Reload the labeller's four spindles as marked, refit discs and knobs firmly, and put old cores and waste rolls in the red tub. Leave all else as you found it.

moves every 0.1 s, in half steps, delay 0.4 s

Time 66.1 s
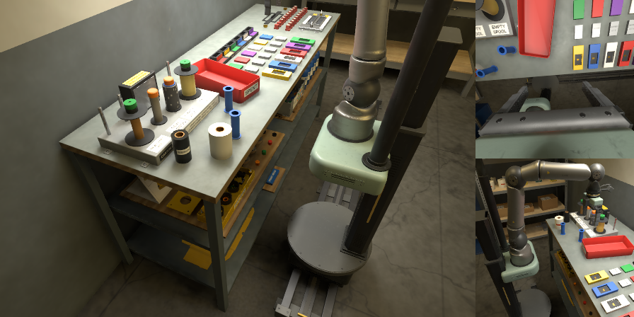C542 R529588559500600500541500591110e589533491

hold
B500504500
B500516500
B500531500
B500544499
B500552499
B500557500
B500557500
B500552499
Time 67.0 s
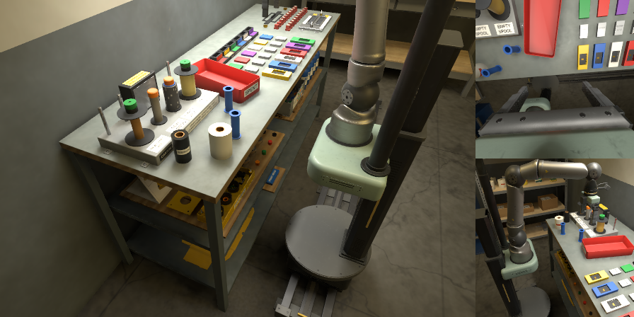C542 R524588548500600500541500591110e584533480

B500542499
B500529500
B500515500
hold
hold
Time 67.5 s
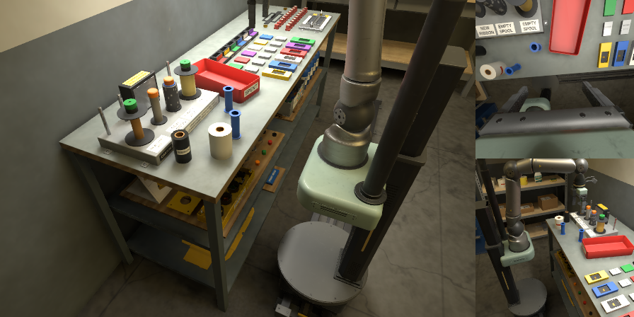C542 R512588522500600500542500591110e572533454

hold
hold
hold
R500498500
R500488500e500488500
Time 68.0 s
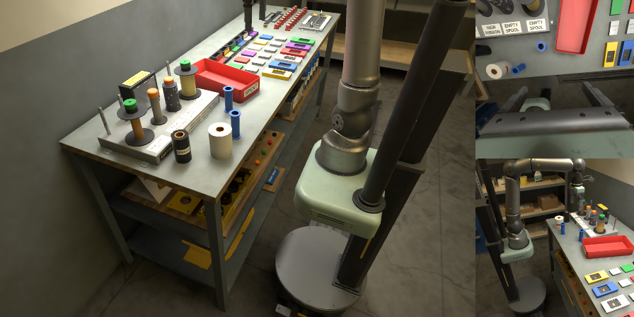C542 R511588519500600500542500591110e571533451

R500472500e500470500
R500458500e500458500
R500454500e500456500
R500458500e500458500
R500470500e500462500
R500486500
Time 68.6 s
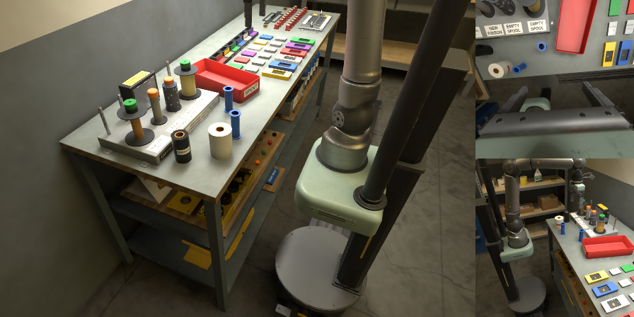C542 R511582518500600500541500591110e570528451

hold
hold
R500498500
hold
R499500501500502500460
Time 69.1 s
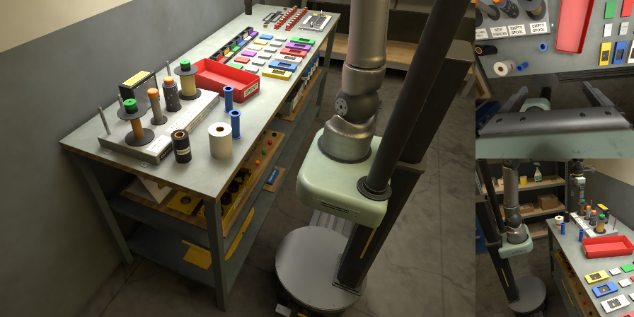C542 R511575518500600500542500591110e570521451

R490506502500514500460
R476516505500526500460
R454530508500532500484
R435544510500534500500
R423552512500534500500
R418554514500534500500
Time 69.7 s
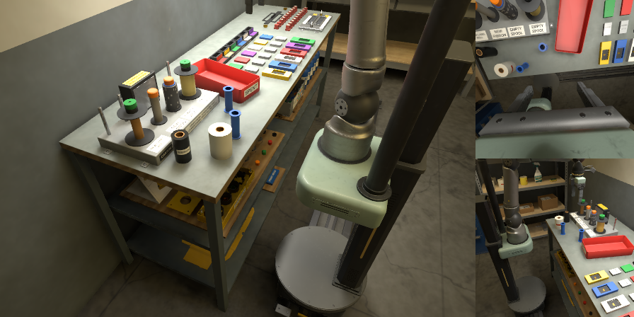C542 R509576519500600500548500588066e569521452

R418556514500534500500
R418556514501534501500
R418554514501534501500
R418554514501534501500
R420556515500534500500
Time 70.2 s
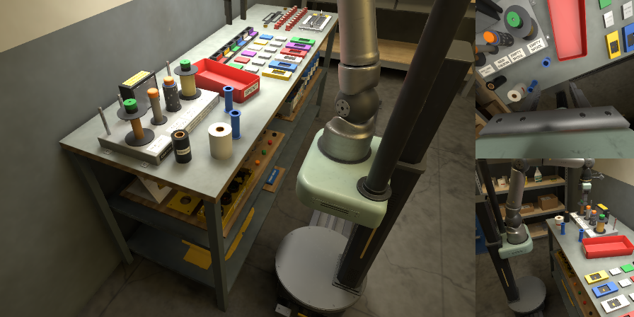C542 R490589522501600500574500568058e557526465

R420554515500534500500
R418556514501534501500
R418556514501532501500
R425550512500532503500
R435544510500534503500
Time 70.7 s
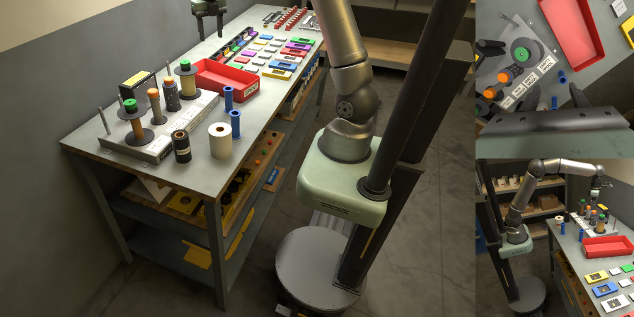C542 R465606527501600500593499537058e539538476

R454530508500534500500
R470518505500532500500
R487508502501520501500
R499502501
hold
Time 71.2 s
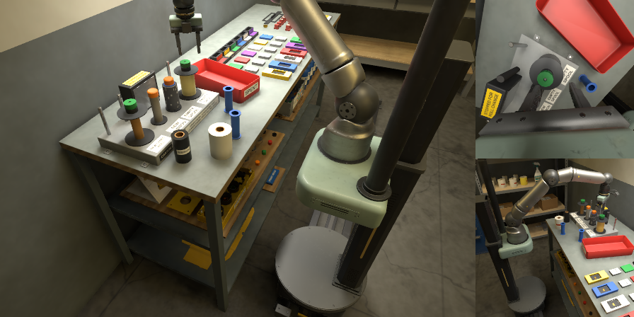C542 R446619530500600500600500506058e523553482

R500500500500500500500
hold
hold
hold
hold
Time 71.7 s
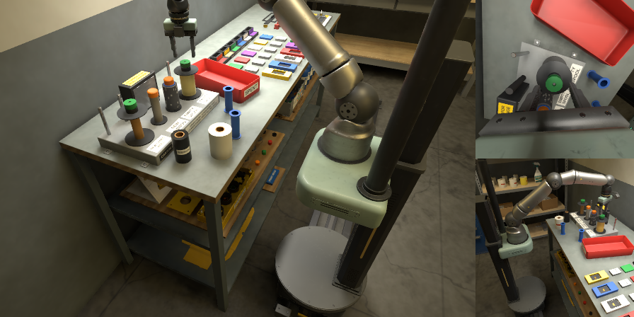C542 R445620530500600500600500497058e521554482

hold
R500508500
R499520499
R499530499
R499534501
R500528500
R500520500
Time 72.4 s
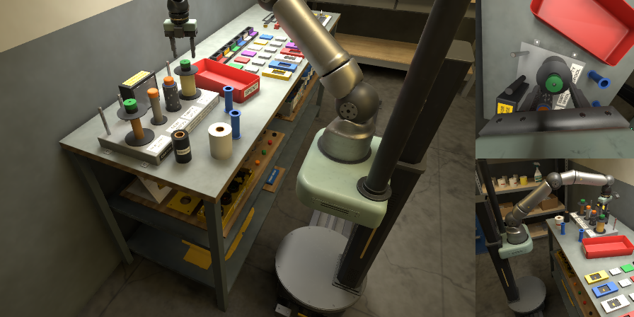C542 R445623530500600500600500497058e521554482

hold
R500504500
R500500500500500500469
R500500500
hold
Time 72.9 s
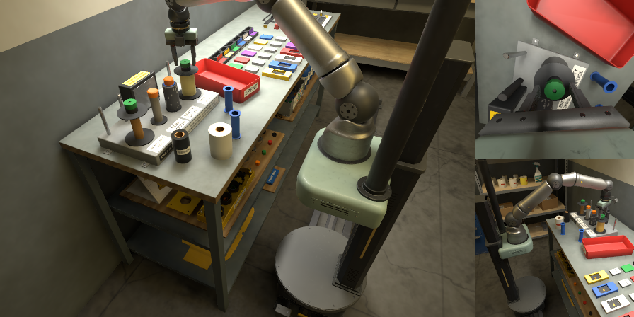C542 R445628530500600500600500497058e520555482

hold
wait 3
R500500500500456500500
R500500500500414500500e512504522
R500500500500398500500
R500500500500396500500
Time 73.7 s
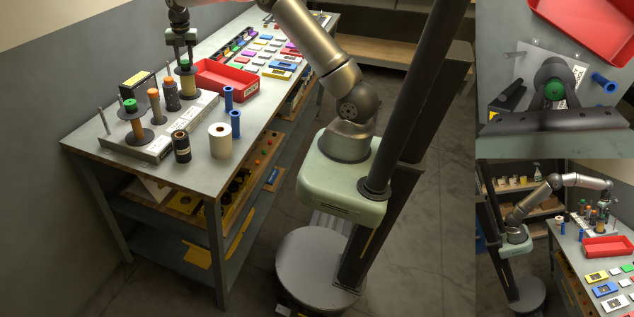C542 R444628530500600500600500497036e520555482

R500500500500396500500
R500500500500398500500
R500500500500398500500
R500500500500398500500
R500500500500398500500
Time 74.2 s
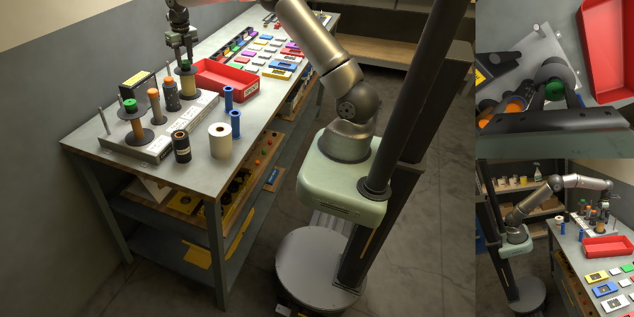C542 R444628530500600500564500577036e523556487

R500500500500396500500
R500500500500396500500
R500500500500398500500
R500500500500398500500e511512521
R500500500500398500500
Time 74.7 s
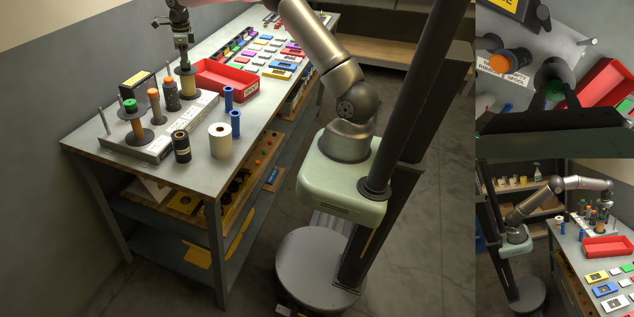C542 R444628530500600500462500593036e526558492

R500500500500396500500
R500500500500396500500
R500500500500398500500
R500500500500398500500
R500500500500396500500
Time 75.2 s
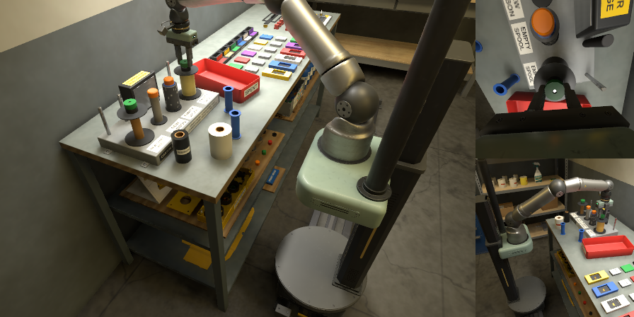C542 R444628530500600500404500530036e528561497

R500500500500404500500e509512517
R500500500500442500500
R500500500500480500500
hold
hold
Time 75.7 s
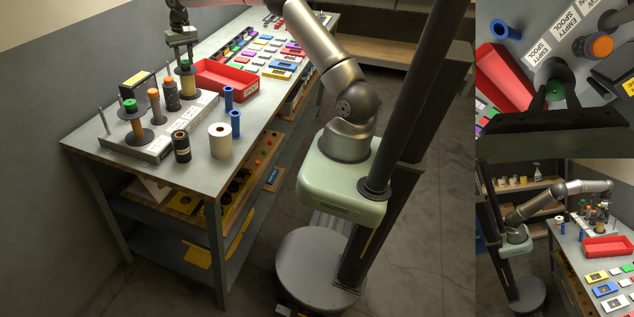C542 R444628530500600500421500439036e530564501

R500500500500500500513
hold
hold
hold
R501500499500508500500
R501500499500544500500
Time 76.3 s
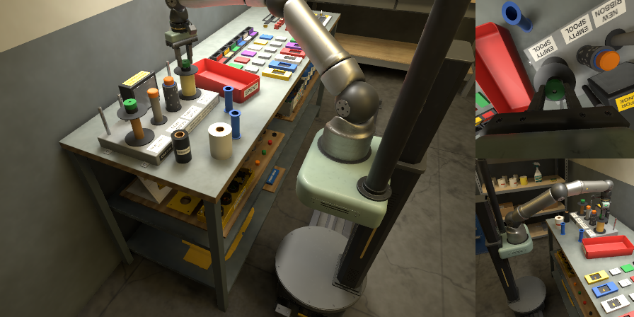C542 R444628530500600500427500432049e530564501

R500500500500582500500
R499500501500598500500
R500500500500602500500
R500498500500604500500e495490487
R500498500500602500500
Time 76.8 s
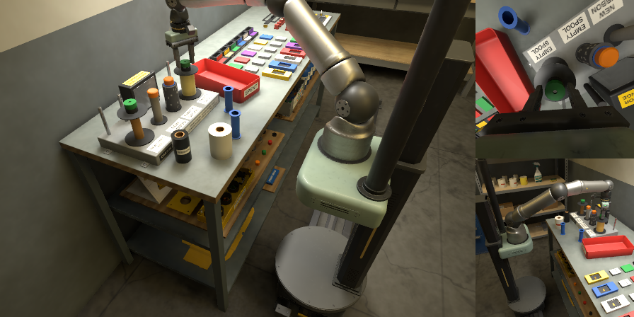C542 R444628530500600500409500459049e529562500

R501502501500602500500
R501500499500604500500
R500498500500602500500
R500500500499602499500
R500500500499602499500
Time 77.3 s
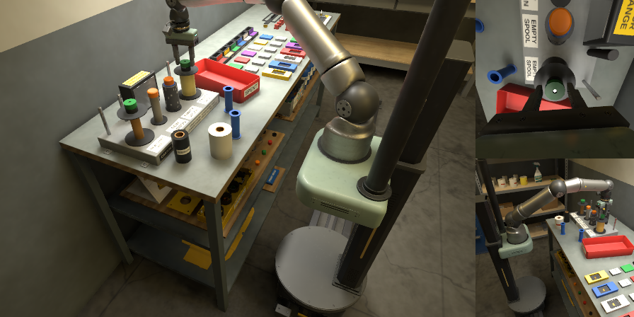C542 R445628530500600500415500553049e528559496

R499500499500602500500
R500500500501604499500e493496487
R500500500500602500500
R499502501500602500500
R499500499500602500500
